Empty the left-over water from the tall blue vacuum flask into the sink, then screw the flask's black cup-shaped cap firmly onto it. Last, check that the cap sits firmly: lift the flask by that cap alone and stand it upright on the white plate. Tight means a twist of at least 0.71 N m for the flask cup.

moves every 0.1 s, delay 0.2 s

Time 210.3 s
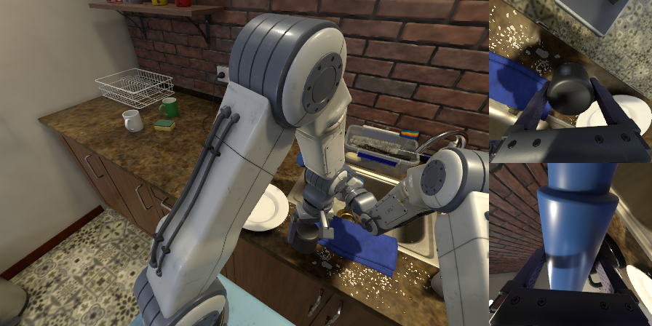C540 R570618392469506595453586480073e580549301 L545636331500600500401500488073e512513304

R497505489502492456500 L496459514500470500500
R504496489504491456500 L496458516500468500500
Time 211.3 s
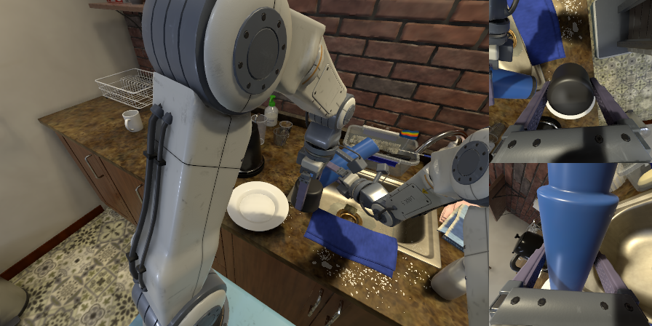C541 R573622388471528592567575499073e579542293 L543609343500600500441500419073e497511297

R442498529515481468500 L493468530500468500500
R440499530514481468500 L492470531500468500500
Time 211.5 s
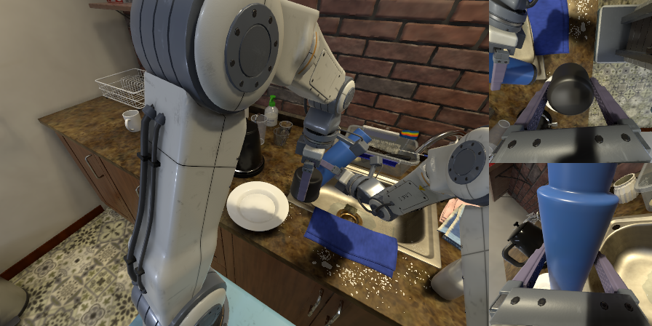C541 R568621391467526591580560511073e577542294 L543603346500600500457500410073e496511297

R440500529514481469500 L492470532500468500500
R446503526512483472500 L492470532500468500500
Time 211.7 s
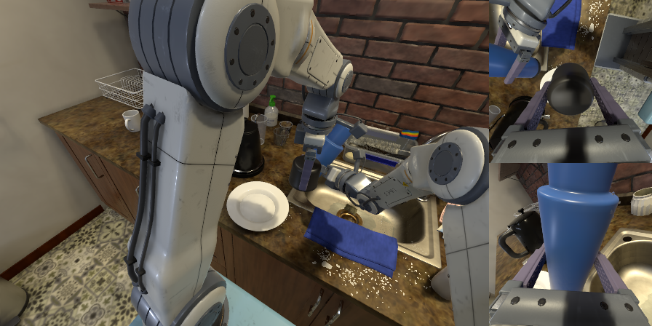C540 R558615395462525589587543525073e573539297 L541592350501600500474500403073e495505297

R455507521511485477500 L492470532500468500500
R470515514507490484500 L493471533500468500500
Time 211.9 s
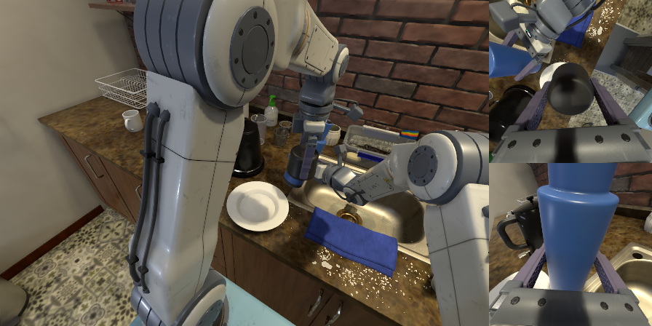C541 R550621400458526587590525537073e569547299 L540593356501600500491500400073e496512300

R483521508504494491500 L493473534500468500500
R492525503 L496479540500468501500
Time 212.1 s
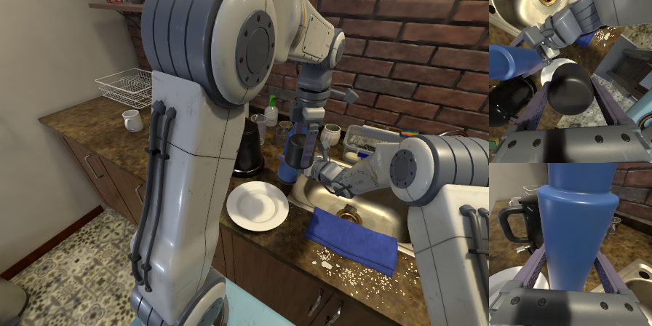C540 R540616404453527584588509547073e565544301 L538582360501600500510500401073e496507302

R497526501501499499500 L498488547500468501500
R499522500 L502499557500468501500
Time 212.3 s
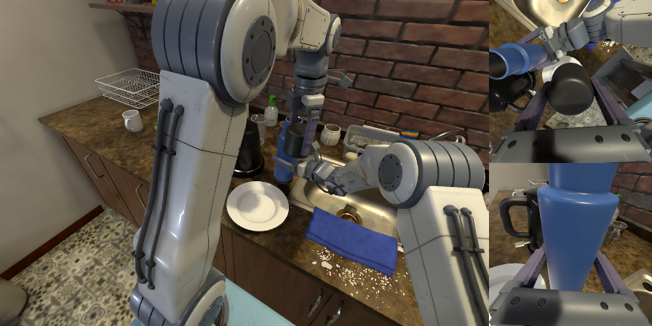C540 R537619406451528583586502551073e564547303 L537578366501600500528499404073e497508305

R500516500 L505508562501470500500
R500509500 L507516561501474500500
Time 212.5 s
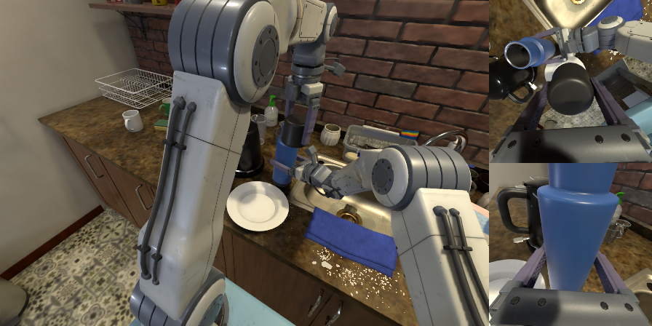C541 R537629406451528583586500551073e564556305 L538581373500600500544499410073e499516311

L507519554501479500500
L505518541501485500500
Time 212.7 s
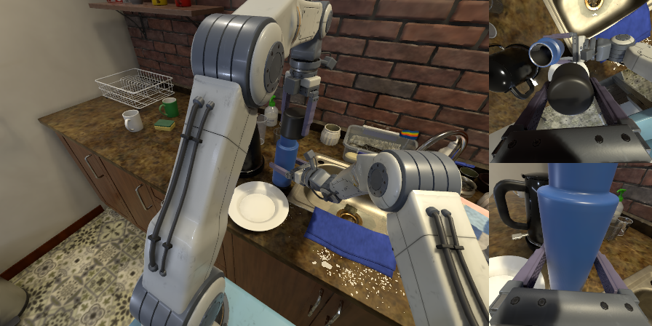C541 R537632406451527583586500551073e564559306 L538581383500600499559499419073e502522320

L504514528501490500500
L502508515
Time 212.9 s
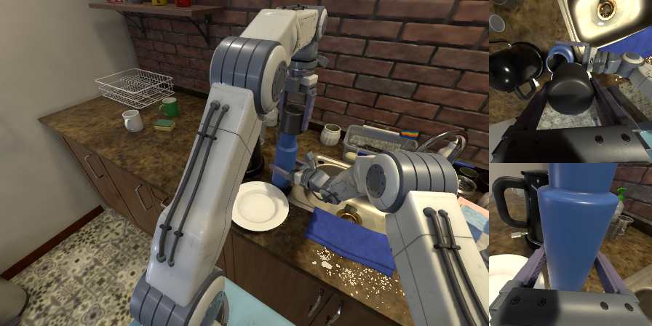C540 R536627406451527583586500551073e563554306 L538578392500600500570500428073e505523328

hold
hold
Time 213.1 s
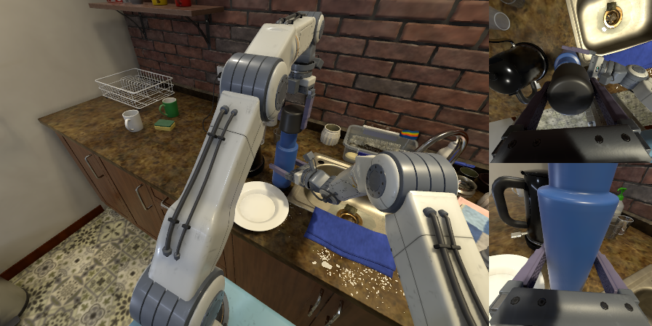C540 R536627406451527583586500551073e563554306 L539581397500600500574500433073e507529333

hold
hold
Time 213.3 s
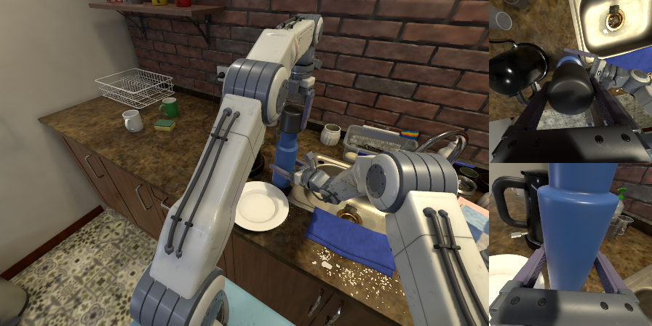C540 R536627406451527583586500551073e563554306 L539582399500600500576500435073e507530334

L500500501
L500502501
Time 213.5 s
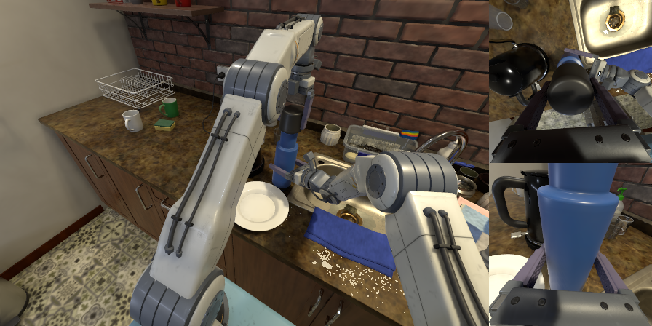C541 R537633406451527583586500551073e564560306 L541588400500600500575500434073e508536335

L500504502
L500506502
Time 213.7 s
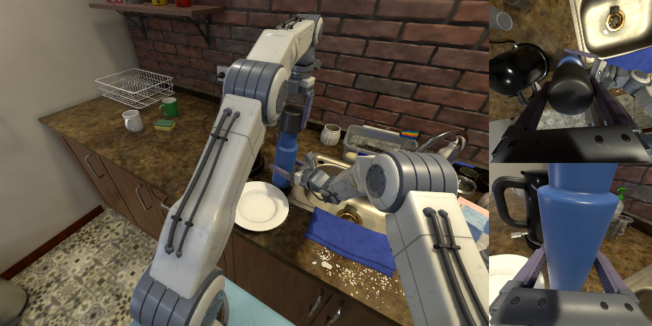C540 R536627406451527583586500551073e563554306 L539582399500600500576500435073e507530334

L500506501
L500506500
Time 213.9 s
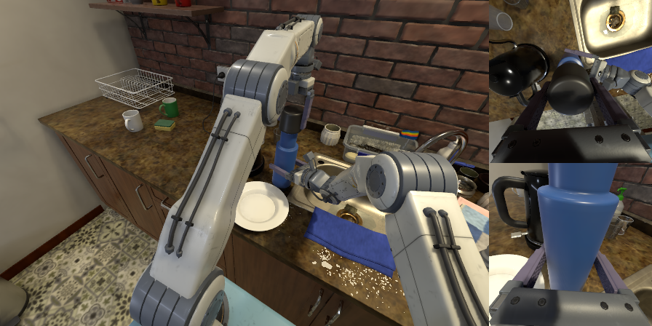C540 R536627406451527583586500551073e563554306 L539583400500600500576500435073e507531334

L500506500
L500506500
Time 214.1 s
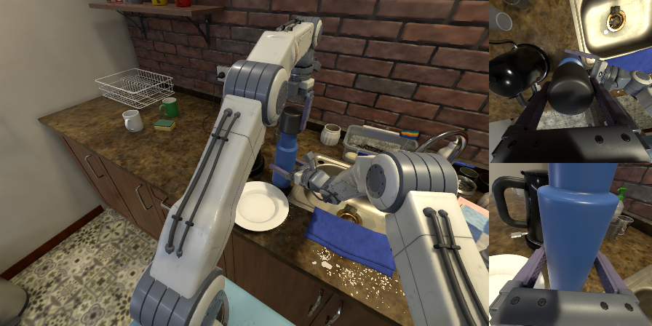C540 R536627406451527583586500551073e563554306 L539584400500600500576500435073e507531335

hold
L500502500
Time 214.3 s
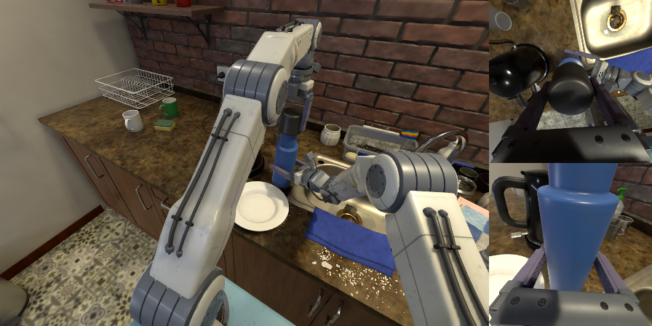C540 R536627406451527583586500551073e563554306 L539585400500600500576500435073e507531334

hold
hold
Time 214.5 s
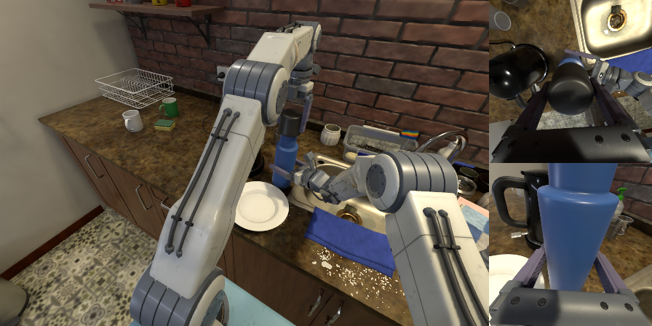C540 R536627406451527583586500551073e563554306 L539586400500600500576500435073e507530334

L500509500
L500518500
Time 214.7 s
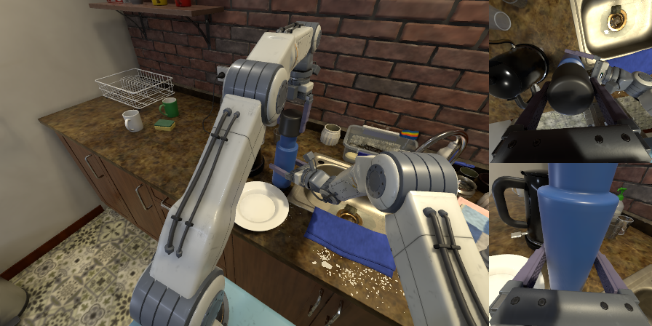C540 R536627406451527583586500551073e563554306 L539586400500600500576500435073e507530334

L500526500
L500528500
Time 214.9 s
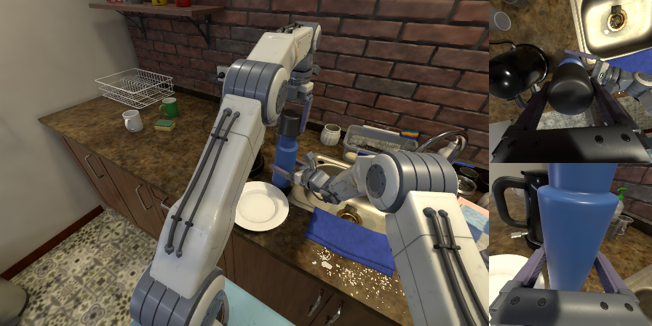C540 R536627406451527583586500551073e563554306 L539586400500600500576500435073e507530334

L500524500
L500517500500502499500
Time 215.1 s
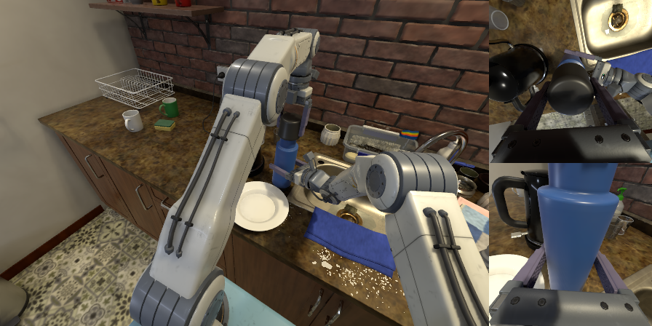C540 R536627406451527583586500551073e563554306 L539590400500600500576500435073e507530334

R500500499500499500500 L500510500500512499500
R500500499500497500500 L500506500500526500500
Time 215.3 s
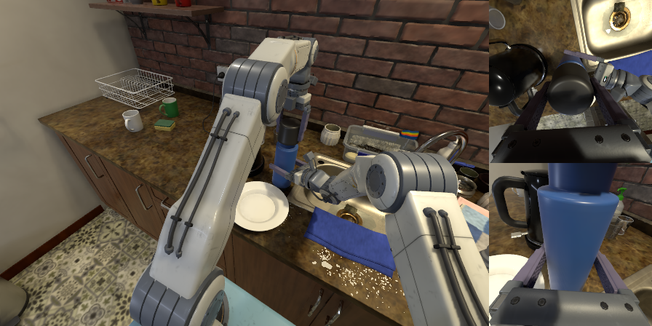C540 R536627406451527583586500551073e563554306 L539595400500600500576500435073e507530334

R499500499500495500500 L501503500500544500500
R499500499500494500500 L501503500500558500500
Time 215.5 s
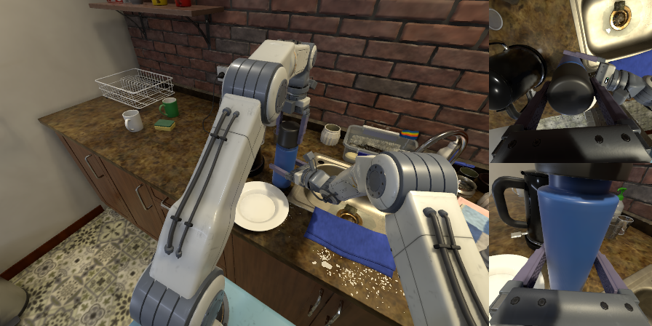C541 R537633406451527583586500551073e564560306 L541603400500600500574500433073e507536335

R499500498500493500500 L500503500500568500500
R498500498500492500500 L500503500500572500500
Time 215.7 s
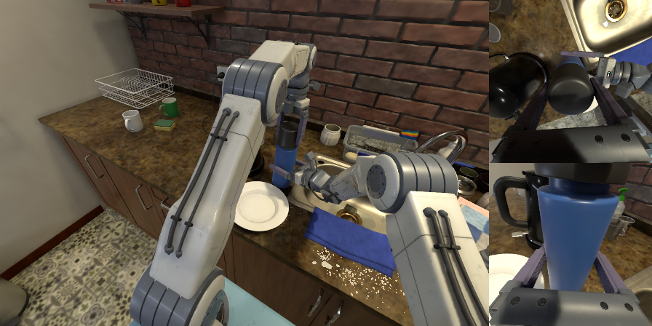C541 R537633407450527582585500552073e565560306 L541603400500600500558500419073e508536335

R498500498500492500500 L500503500500574500500
R498500498500492500500 L500503500500574500500
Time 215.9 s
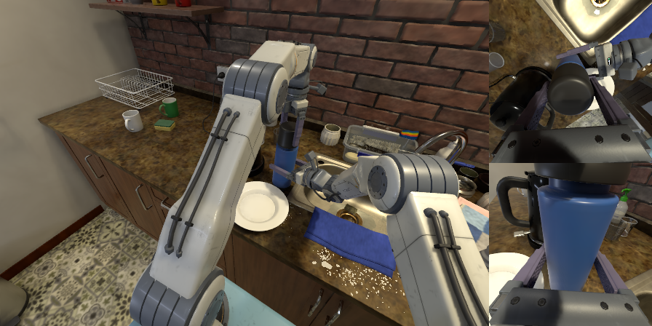C541 R537633406447527580583500555073e566561307 L541603400500600500526500404073e508536335

R498500498500492500500 L500503500500574500500
R498500498500492500500 L500503500500574500500
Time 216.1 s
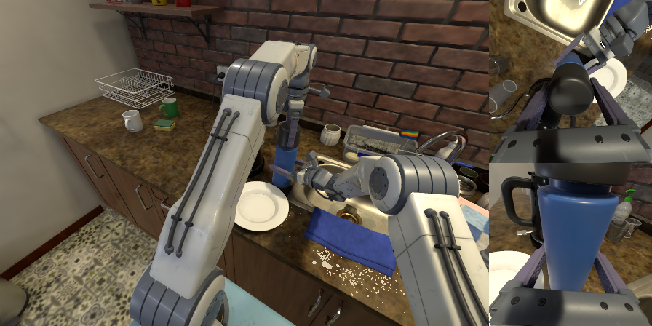C541 R537633406444527578581500559073e567562307 L541603400500600500486500401073e508536335

R498500498500492500500 L500503500500574500500
R498500497500492500500 L500503500500574500500
